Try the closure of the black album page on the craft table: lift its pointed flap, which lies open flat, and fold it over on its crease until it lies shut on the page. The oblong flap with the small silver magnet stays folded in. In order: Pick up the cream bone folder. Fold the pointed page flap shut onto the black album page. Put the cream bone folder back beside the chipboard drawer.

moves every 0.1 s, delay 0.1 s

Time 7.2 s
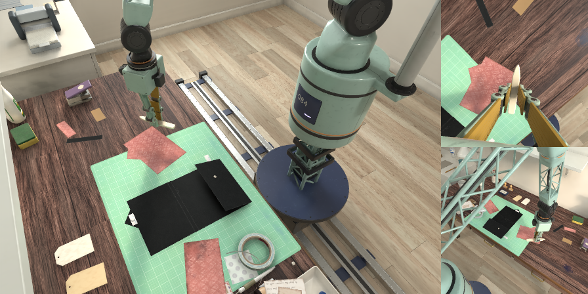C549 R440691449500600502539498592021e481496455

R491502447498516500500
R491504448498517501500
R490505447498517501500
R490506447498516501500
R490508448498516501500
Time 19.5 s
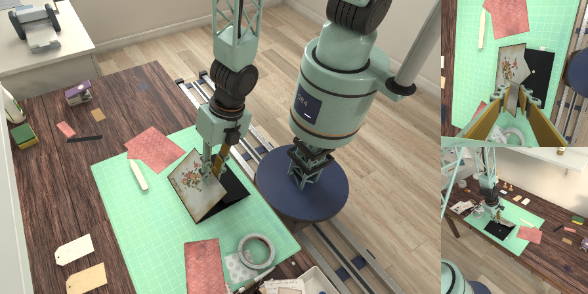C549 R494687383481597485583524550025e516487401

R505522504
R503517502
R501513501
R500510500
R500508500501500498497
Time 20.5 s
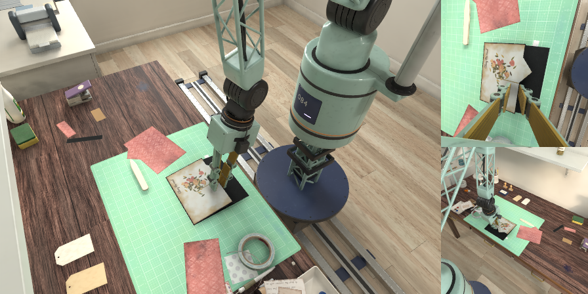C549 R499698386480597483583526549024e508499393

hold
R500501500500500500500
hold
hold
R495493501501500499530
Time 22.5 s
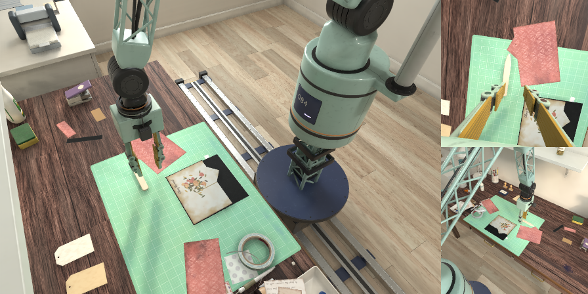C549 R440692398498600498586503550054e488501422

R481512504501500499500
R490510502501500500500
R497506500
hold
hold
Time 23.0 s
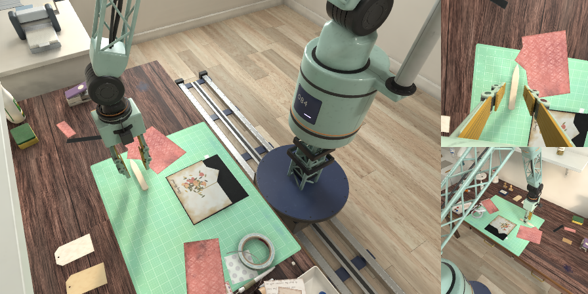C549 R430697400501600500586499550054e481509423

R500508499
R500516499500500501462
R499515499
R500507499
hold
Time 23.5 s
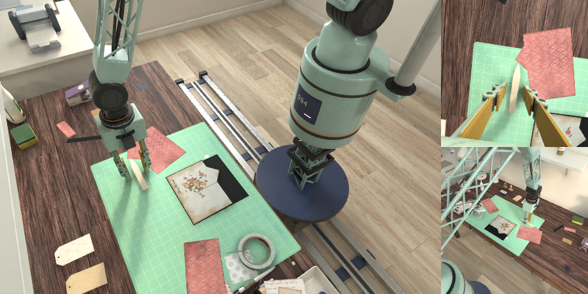C549 R430702400500600500586500550043e479512422

R500501500
hold
hold
R500501500500499500493
R500501500500499500504
hold
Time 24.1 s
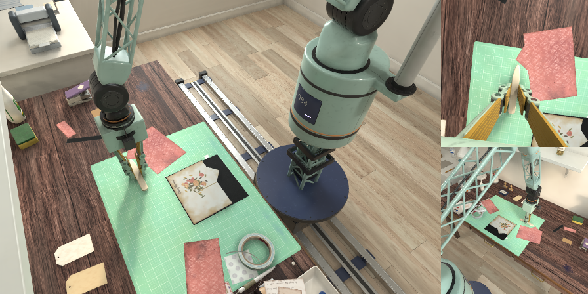C549 R430702400500600500586500551021e479512422

hold
R501494503500493500500
R502488508500487500500
R504483520500484500500
R506483532500484499500
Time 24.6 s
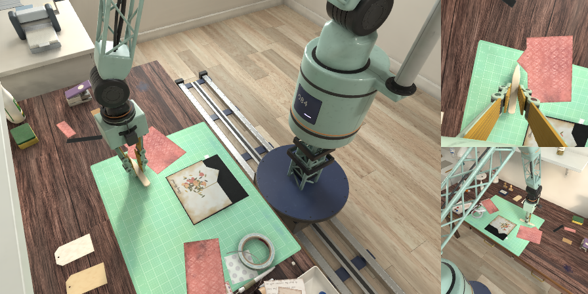C549 R431698402499600500579501561021e480510423

R508484544500484499500
R509487552500484499500
R510492556501483499500
R511494557502484499500
R511496557502484499500
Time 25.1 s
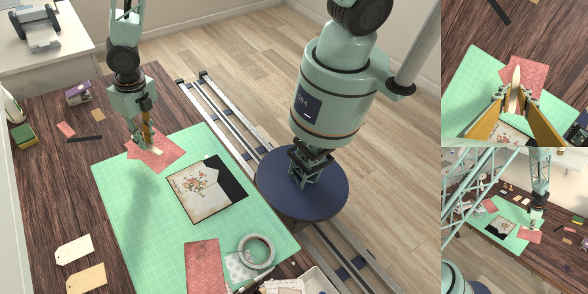C549 R436692428499600498556502583021e482500440

R511498557502484499500
R511500557502483499500
R510501557502483499500
R510502557502484499500
R511505557502484499500
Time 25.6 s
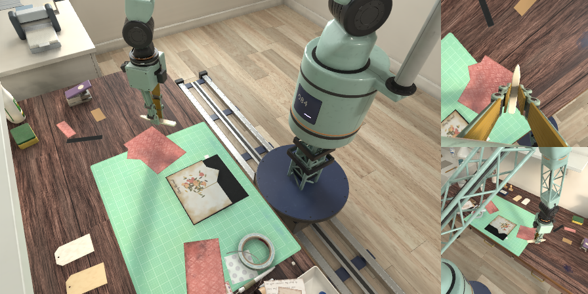C549 R442691458500600498528502596021e481495461

R511507557502484500500
R511510556502484500500
R509512550502484500500
R508514543502484499500
R505516531502484500500
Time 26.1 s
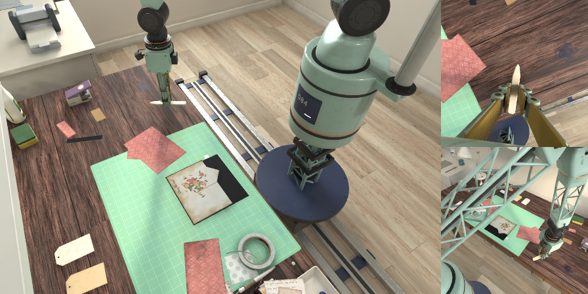C549 R448696486500600499498501600021e479497484

R503516521502484500500
R502513510502487500500
R500508504501491500534
R499504501501495500500
hold
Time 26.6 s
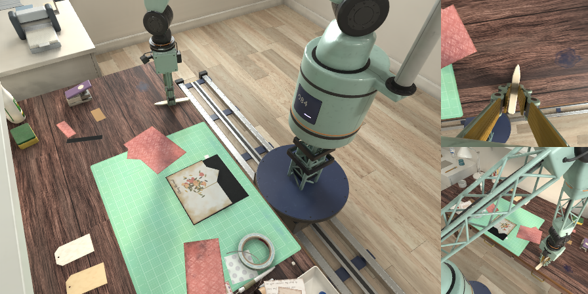C549 R449702494500600500475500597025e475502491

hold
hold
hold
hold
hold
R500491500500500500535
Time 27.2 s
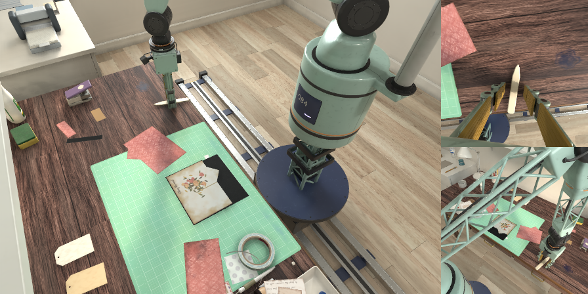C549 R449702494500600500475500597055e475502491

R500480500
R501466500
R500459500
R500455500
R500457500
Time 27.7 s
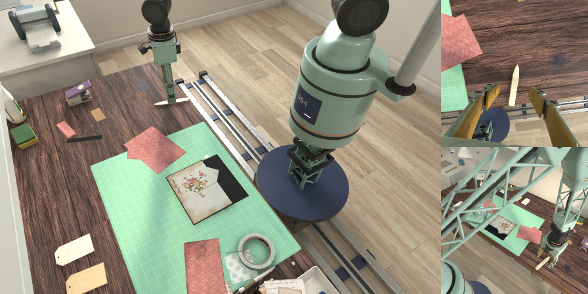C549 R449690494499600501475499597090e483492490

R500463500
R500471500
R500485500
R500495500
hold
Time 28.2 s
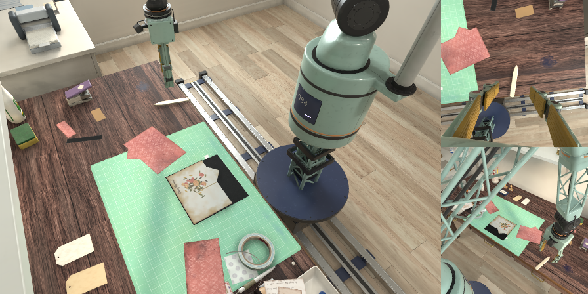C549 R449672494499600501475499597090e496479489

hold
hold
hold
hold
hold
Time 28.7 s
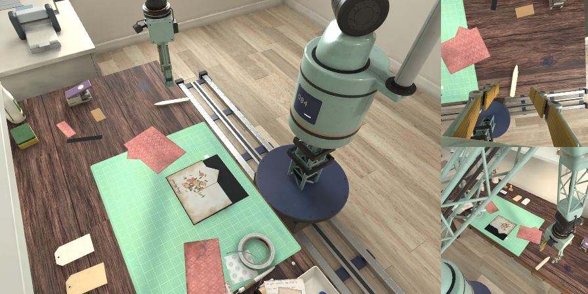C549 R449672494500600500475500597090e496479489

hold
hold
hold
hold
hold
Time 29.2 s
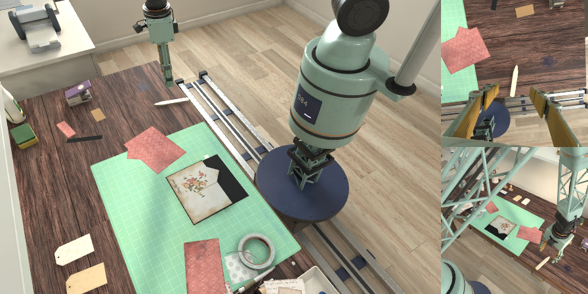C549 R449672494500600500475500597090e496479489

done
